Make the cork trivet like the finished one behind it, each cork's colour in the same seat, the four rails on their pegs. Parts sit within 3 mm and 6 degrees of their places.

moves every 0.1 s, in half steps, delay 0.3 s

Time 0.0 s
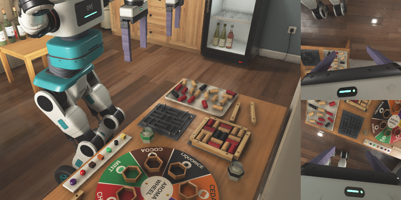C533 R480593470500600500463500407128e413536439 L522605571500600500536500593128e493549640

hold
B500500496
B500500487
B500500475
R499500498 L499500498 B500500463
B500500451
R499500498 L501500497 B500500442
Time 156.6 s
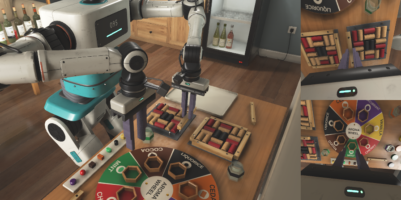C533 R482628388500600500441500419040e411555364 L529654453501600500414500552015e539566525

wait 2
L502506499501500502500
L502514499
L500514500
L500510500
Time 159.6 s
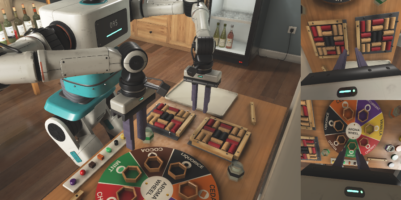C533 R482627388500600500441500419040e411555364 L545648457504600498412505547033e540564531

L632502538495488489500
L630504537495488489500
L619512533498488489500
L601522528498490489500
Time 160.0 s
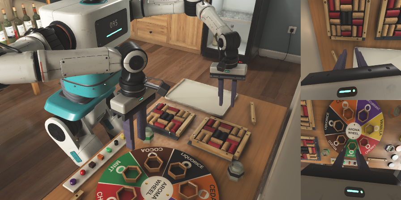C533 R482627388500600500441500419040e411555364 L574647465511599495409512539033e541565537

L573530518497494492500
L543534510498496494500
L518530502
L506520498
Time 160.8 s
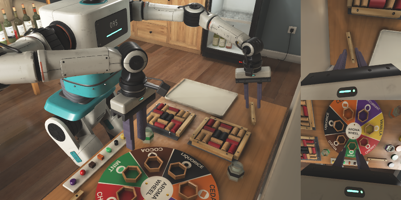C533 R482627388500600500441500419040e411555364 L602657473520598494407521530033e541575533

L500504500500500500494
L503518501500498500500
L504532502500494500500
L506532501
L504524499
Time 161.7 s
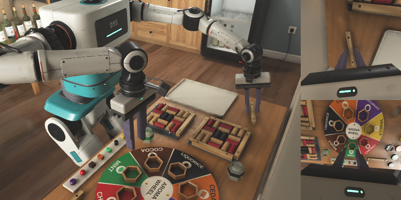C533 R482627388500600500441500419040e411555364 L603663473520598494406521527027e540579530

hold
hold
hold
hold
L500502500
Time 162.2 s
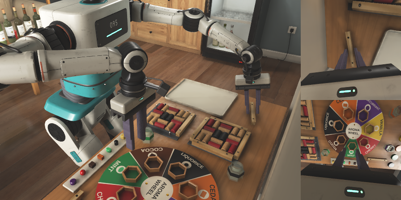C533 R482627388500600500441500419040e411555364 L604664474520598494406521527027e540579530

hold
hold
L494468502
L488438503
L488430503
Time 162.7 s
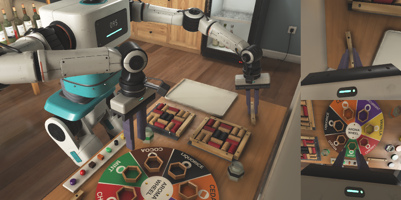C533 R482627388500600500441500419040e411555364 L604664473520598494406521527015e540579530

L485444503
L476456504501508502500
L462466504501522502500
L436476505501540504500
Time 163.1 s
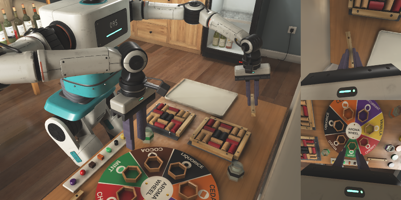C533 R482628388500600500441500419040e411555364 L601650474520598494406521527015e542571536

L412486506501558504500e501474565
L392494508503574505500
L374500511506584505500
L369502510506588505500
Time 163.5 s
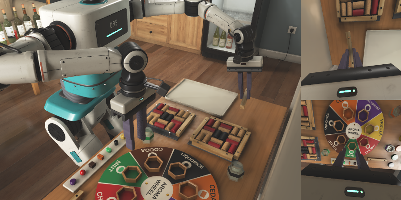C533 R482628388500600500441500419040e411555364 L590645475517598491414520548015e542567544

L369500510506588505500
L370502511506588505500
L371506513507588503500
L374518514507586503500e500500500
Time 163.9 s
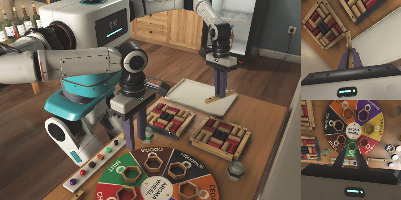C533 R482627388500600500441500419040e411555364 L563645477507599487459515590015e541564557

L381530513507580503500e503504486
L403538510506566501500e504510478
L428540508503548501500
L459532504503528501500
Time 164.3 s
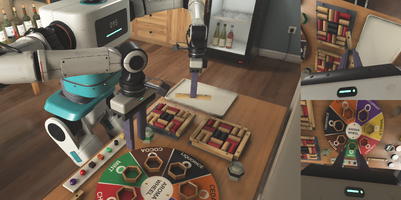C533 R482627388500600500441500419040e411555364 L535647480499599490522510597015e541563561

L482524502501512502500
L496512501
hold
L500500500500500500500
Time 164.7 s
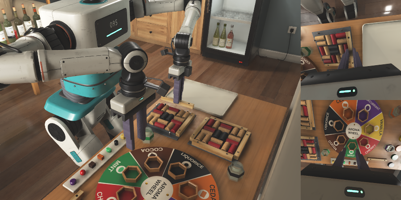C533 R482627388500600500441500419040e411555364 L522655482496600493551508585015e542566557

hold
L500502500502500499500
L500508500507500495500
L500512500512500492500
L500512500
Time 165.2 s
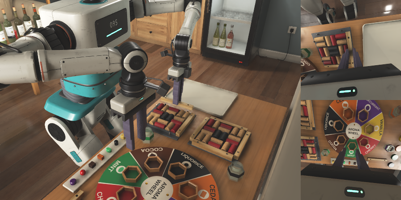C533 R482627388500600500441500419040e411555364 L521656482496600493552508585015e542567556

L500510500
L500508500
L500506500
L500506500
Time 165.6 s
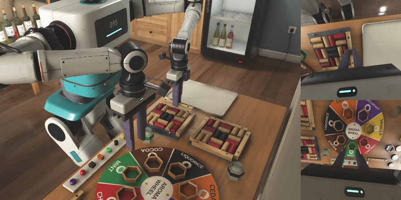C533 R482628387500600500441500419040e411555364 L521658482499600499552501585015e542567551

hold
hold
hold
L500500500502500499508
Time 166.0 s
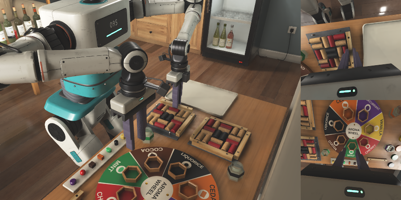C533 R482627388500600500441500419040e411555364 L521660482499600498552502585015e542568551

hold
hold
hold
L499500496498500501500
hold
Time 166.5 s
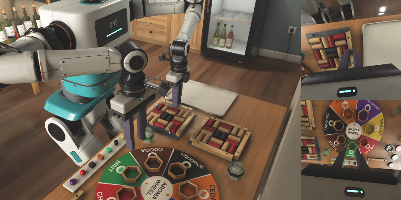C533 R482628388500600500441500419040e411555364 L521660482500600499552501585018e542568550

hold
hold
R489500495500508500500 L500458500
R475500485500518500492 L499414503
R455500473500536500500 L501406516500498500500
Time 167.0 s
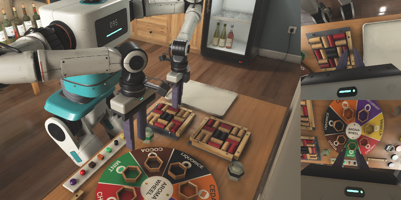C533 R482628388500600500441500419040e411555364 L522660482499600499552501585023e542568551

R435500462500554500500 L505418533501496502500
R420500453500566500500 L511430563503492501500e484464572
R408500447500574500500 L516440591502486499500e472472601
R404508444500578500500 L520452615502482499500e458488623
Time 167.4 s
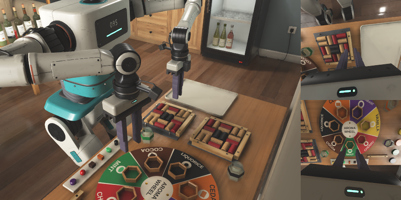C533 R477628384500600500429500429032e405558364 L522645483500600498551502586023e541561555

R404520444500578500500 L522462625503482501500
R404538444499578503500 L521474619503482501500
R406556443499576503500e423568550 L518482604503484501500
R413570448499570503500 L512492574503490501500
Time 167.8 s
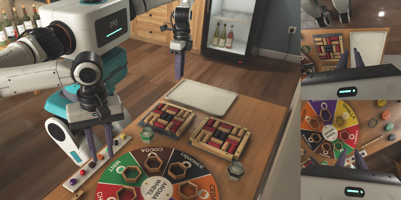C533 R458628373501600500403501477032e383570368 L525632501500600499543501590023e535556576

R426578456498560501500 L509500545503494501500
R447576468498542501500 L505502521
R469568480498524501500e480514521
R486552490498512501500e494510509
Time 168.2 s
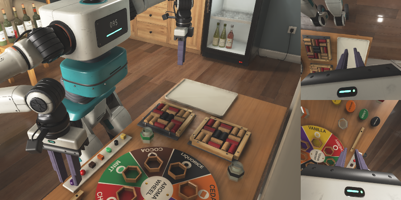C533 R437640361501600501406501534032e365585378 L529627523500600499533501594023e522561599

R496534498
R500516500
hold
hold
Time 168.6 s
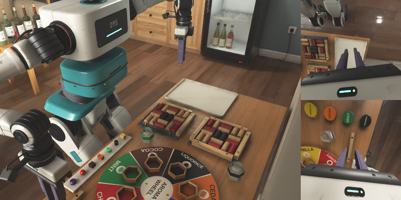C533 R429654356500600500416500554032e359589384 L529627526500600500532500595023e520562601

hold
R505506504500500500494
R509516506
R507522503e508484490
R501524502e504480492
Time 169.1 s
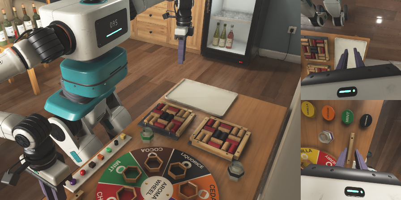C533 R429657356500600500416500554032e359588384 L529627526500600500532500595023e521562601

R500522500e501482494 L501500502
R500516500
R500508500
hold
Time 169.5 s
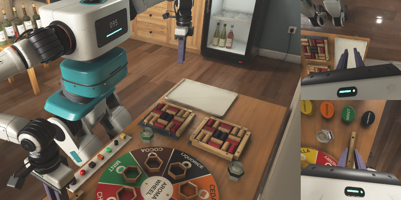C533 R430661357500600500416500554026e360585382 L529627526500600500532500595023e521562601

R500500500
R500500500500500500488
hold
hold
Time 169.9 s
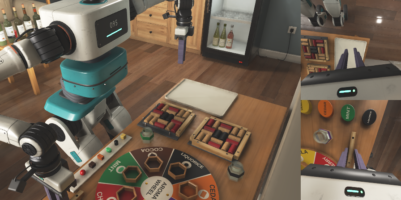C533 R430663357500600500416500554026e360584382 L530627526500600500532500595023e520562601

hold
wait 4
R500460500
R500422500
R501418502e501506502 L500500500
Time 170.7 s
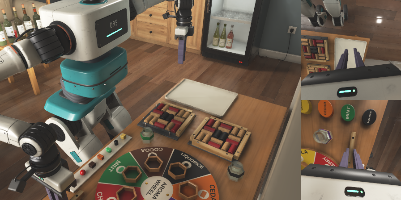C533 R430663357500600500416500554015e360584382 L529627526500600500532500595023e520562601

R502428503
R510440510501506502500
R520452525501512502500
R538462549500524500500
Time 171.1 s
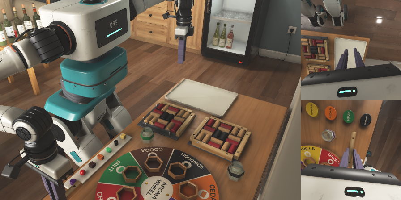C533 R430650357500600500416501554015e360585383 L529627526500600500532500595023e520562601

R556472571500536500500
R569484591500546500500
R580492603502552499500
R583498608502554499500
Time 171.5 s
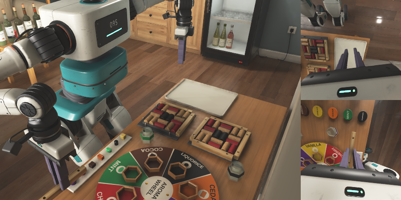C533 R435639363500600500422500563015e363583380 L529627526500600500532500595023e521562601

R583500608502554499500
R583502608502554499500e633436460
R583500608502554499500e648428476
R585500607502556499500e655434493
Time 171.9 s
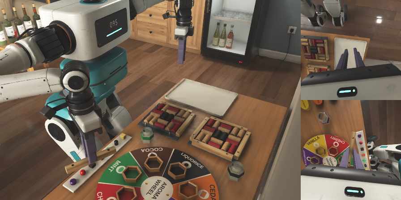C533 R452637385500600499450501587015e379573369 L529627526500600500532500595023e521562601

R586500608503556498500e657446514
R586500608502554496500e656456534
R586502608501554497500e648466547
R584510605503554498500e639484562
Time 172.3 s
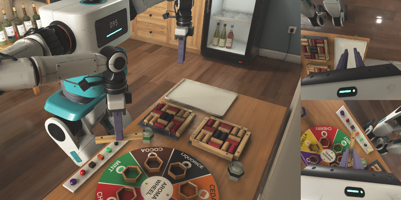C533 R470637408499600499489501599015e412558364 L530627526500600500532500595023e521562601

R580522600503550498500e623496566
R567538580501540497500
R551550560501530497500
R531556535502518496500
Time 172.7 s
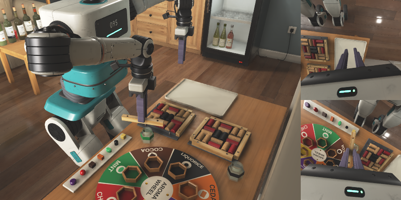C533 R488638432499600499530501596015e445550374 L530627526500600500532500595023e521562601

R516556513502508496500
R507544503
R503530501
R502516499
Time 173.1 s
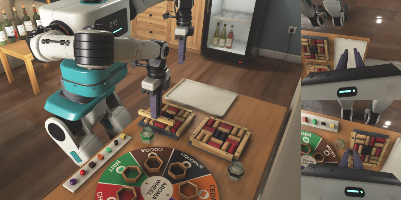C533 R498648445499600499551501586015e463554385 L530627526500600500532500595023e521562601

hold
hold
hold
R500506500
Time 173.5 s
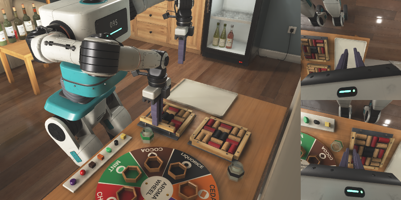C533 R499655446500600500552500586015e465559386 L530627526500600500532500595023e520562601

R501512502
R501514502
R500510500
R499510498
R499510498
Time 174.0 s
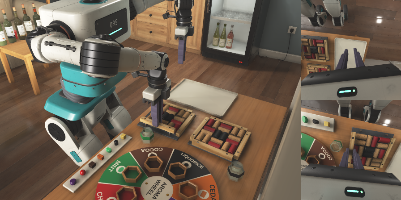C533 R499656446500600500552500586015e465559386 L529627526500600500532500595023e520562601

R500506500
R500504500
hold
hold
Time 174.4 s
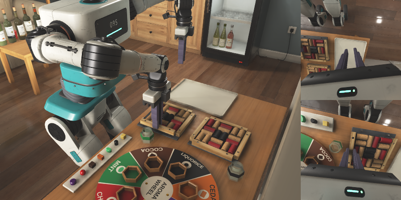C533 R499659446500600500552500586015e465561386 L530627526500600500532500595023e520562601

hold
R501500502500502500508
hold
R500500500
hold
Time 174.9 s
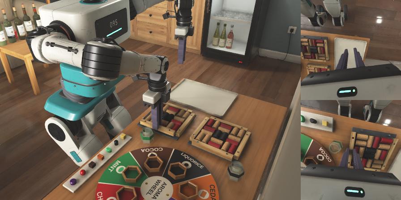C533 R499659446500600500552500585015e466561386 L530627526500600500532500595023e520562601

hold
hold
hold
hold
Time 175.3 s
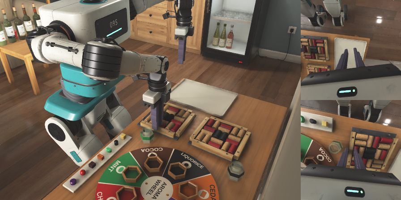C533 R499659446500600500552500585023e466561386 L530627526500600500532500595023e520562601

R500466500
R501434497500498500511e485460496
R501432484498494501500e477454491
R503444469497490502500e473468485
R507454439497482502500e463484474
R511464410495472503500e451488463
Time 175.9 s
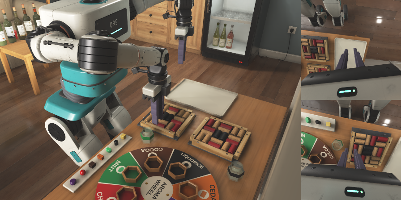C533 R499649444500600500551500586023e463554385 L529627526500600500532500595023e520562601

R513478384492464506500
R514488372491460504500
R515494366489458502500
R517498365488458501500
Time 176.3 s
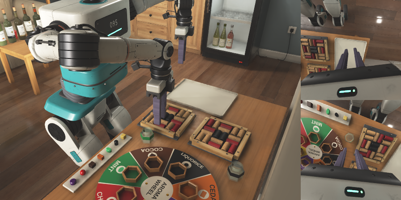C533 R501641430499600497536504593034e455552380 L530627526500600500532500595023e520562601

R517500365488458501500
R517500365488458501500e462504483
R518500367487456499500
R521498367489456498500
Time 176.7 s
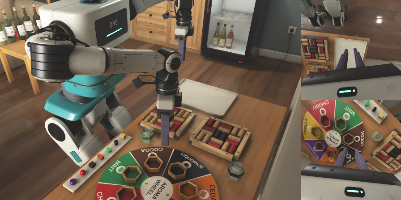C533 R505640396500599488502512599034e441555370 L529627526500600500532500595023e520562601

R519500368489458498500
R519500368488458496500
R521498367489456495500
R521500367491456494500
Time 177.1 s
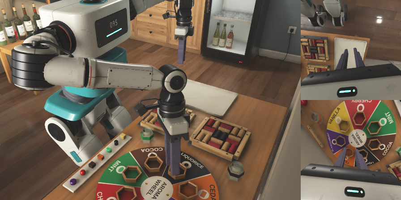C533 R509640370505598482474518595034e435556368 L529627526500600500532500595023e520562601

R522508369490458492500
R522520373490458492500e509524499
R522534386491462494500
R520546402493468493500
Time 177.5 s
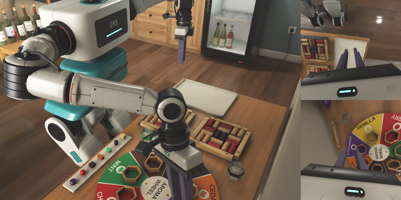C533 R513640341515597479446526580034e430560366 L530627526500600500532500595023e520562601

R516554431494476495500
R511556459495484496500
R509544484
R505530497
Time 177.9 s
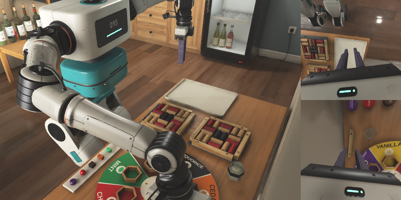C533 R516648317524595479429532562034e435568366 L530627526500600500532500595023e520562601

R504514502
hold
hold
R500500500
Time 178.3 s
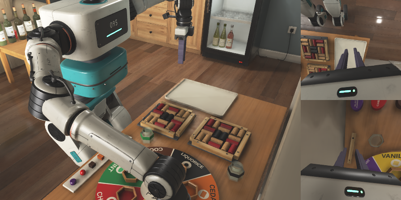C533 R518657313526594479426534558034e439575367 L530627526500600500532500595023e520562601

R500502500502500499494
R502508503
R505516504500502500500
R507524500
R507526495
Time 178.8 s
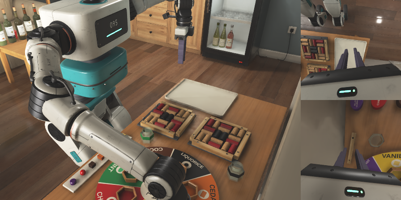C533 R518657313527594479426534558034e439575367 L530627526500600500532500595023e520562601

R507522495
R505518497
hold
hold
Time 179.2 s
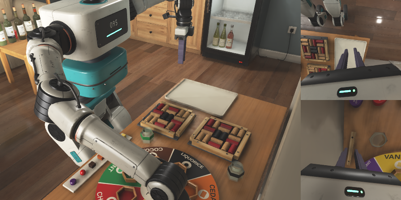C533 R519661313527594479427534559028e441578369 L530627526500600500532500595023e520562601

hold
R500500500500500500485
hold
hold
hold
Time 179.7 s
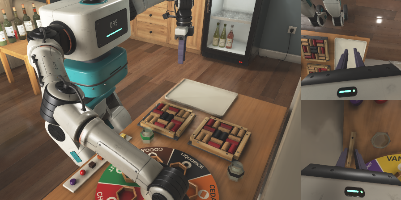C533 R520664313527594479427534559028e443580370 L530627526500600500532500595023e520562601

hold
hold
hold
hold
R490470507
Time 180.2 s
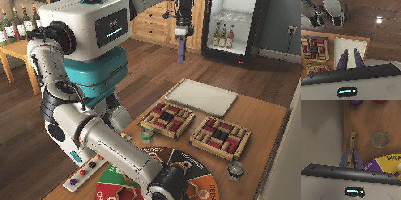C533 R520663313527594479427534559016e443580370 L529627526500600500532500595023e520562601

R481438515
R480428514
R483440514
R485454525
R485466539
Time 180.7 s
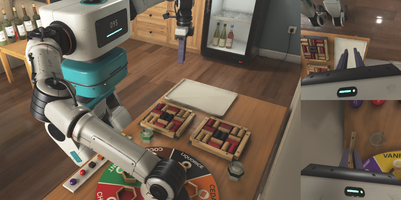C533 R518657314527594479427534559016e438575367 L530627526500600500532500595023e521562601

R486476561501498502500e466474492
R485486585502498503500e462476494
R484494608505498504500e463480496
R483500621505498504500
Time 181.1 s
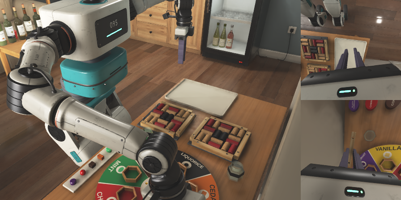C533 R514646320527594479427534559016e429568364 L529627526500600500532500595023e520562601

R482502623503496505500
R484500625503496505500
R484500625505496504500
R484502625505496504500e512486504
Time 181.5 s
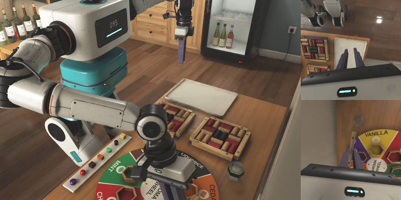C533 R511644342525595481425532558016e421563363 L529627526500600500532500595023e521562601

R484502625503498505500
R484500625503498505500
R484500625505496504500
R482502623506496505500
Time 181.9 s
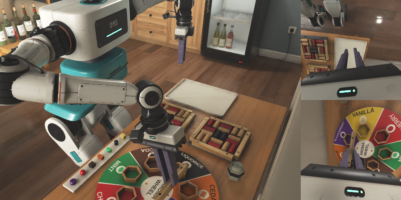C533 R507644370523596483423529557016e421561364 L529627526500600500532500595023e521562601

R482502623e561484519
R484500625503498505500e574484527
R482500623503496505500e579486534
R482502623505496504500e583488543
